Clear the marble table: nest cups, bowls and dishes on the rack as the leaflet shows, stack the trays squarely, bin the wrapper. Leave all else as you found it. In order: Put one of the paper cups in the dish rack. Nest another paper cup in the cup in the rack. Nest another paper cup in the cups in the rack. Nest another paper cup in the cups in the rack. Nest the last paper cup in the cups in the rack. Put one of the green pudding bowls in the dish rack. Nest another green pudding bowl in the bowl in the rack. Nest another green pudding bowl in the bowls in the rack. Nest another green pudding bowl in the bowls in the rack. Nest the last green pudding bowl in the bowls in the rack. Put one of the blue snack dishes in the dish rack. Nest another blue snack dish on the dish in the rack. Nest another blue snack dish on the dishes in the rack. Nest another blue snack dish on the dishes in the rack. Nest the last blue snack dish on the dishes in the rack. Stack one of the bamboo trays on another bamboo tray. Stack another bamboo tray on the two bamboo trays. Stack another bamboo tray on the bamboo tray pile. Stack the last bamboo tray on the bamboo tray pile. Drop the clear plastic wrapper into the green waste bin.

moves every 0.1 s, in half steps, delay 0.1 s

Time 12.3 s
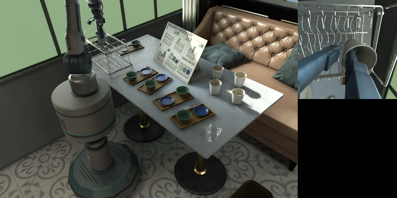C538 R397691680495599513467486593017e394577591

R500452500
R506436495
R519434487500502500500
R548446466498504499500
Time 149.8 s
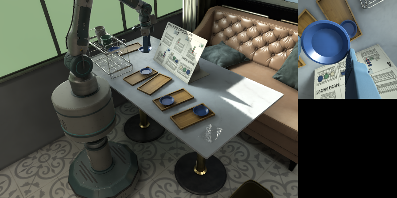C538 R482687627502599510509490599087e418574570

R413442539501466504500
R410446542501468504500
R408452544501468504500
R405460545503466503500
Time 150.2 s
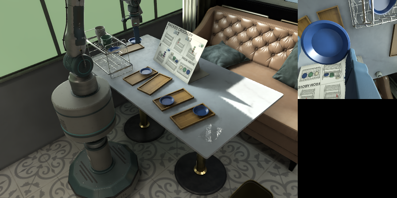C538 R464675635498599510485490598087e407570566

R405466547503466503500
R400476548503468503500
R400486550505468504500
R402502550505466504500
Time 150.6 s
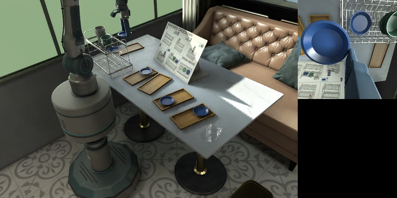C538 R446669644495599510465489593087e400569564

R406520550505466504500
R416546544505468504500
R431564536505470504500
R458564523505476504500
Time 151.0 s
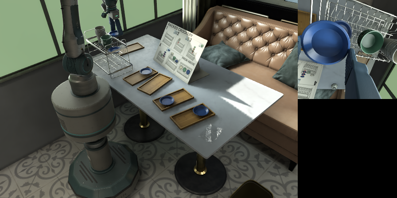C538 R424673655491599511441485579087e399570568

R481552509504482501500
R494528500
R497508497502498501500
hold
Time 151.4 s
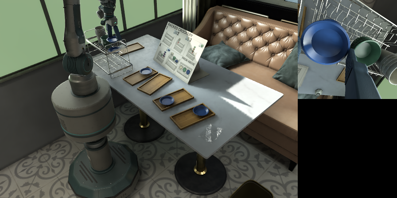C538 R419683658488599512431483570087e400571574

hold
R501498498
hold
R501498496
hold
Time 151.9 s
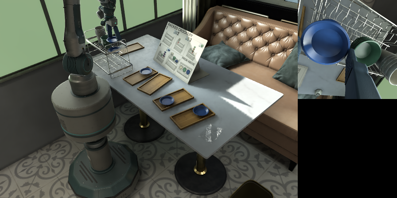C538 R418684658488598513431482570087e400571574

R501498496
hold
hold
R499522496
R497548495
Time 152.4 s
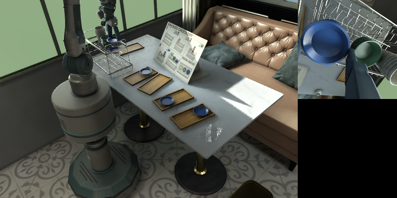C538 R419684658488598513431482570087e400571574

R497564497
R499560498
R499546498
R499530496501500498510
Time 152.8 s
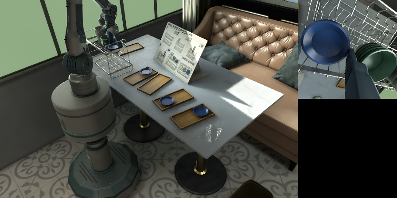C538 R418696658487598513431482570087e402573580

R499514498
R499504498500500500500
R501500498
hold
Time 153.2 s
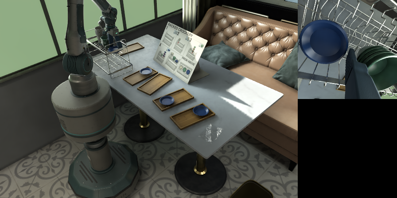C538 R418701658488598513431482570090e403574583

hold
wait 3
R504486501
R507470504
R505446504
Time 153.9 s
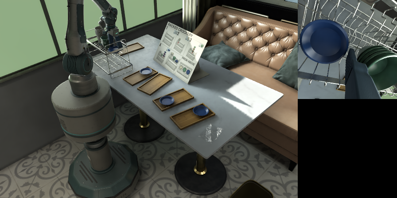C538 R419700658488598513431482570090e403574583

R502424499
R505404491499494498500
R511396483497490497500
R525404464497488497500
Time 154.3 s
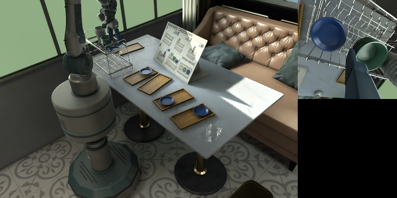C538 R420686659488599512430483569090e400571575

R542420443497488497500
R558450423497488497500
R565478413496488499500
R567502407494488498500
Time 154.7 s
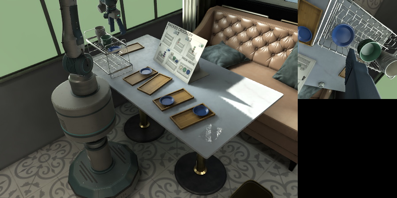C538 R428669648490599510424486563090e398569563

R567516407495488496500
R567526407497486497500
R566534409496486499500
R566538411496488499500
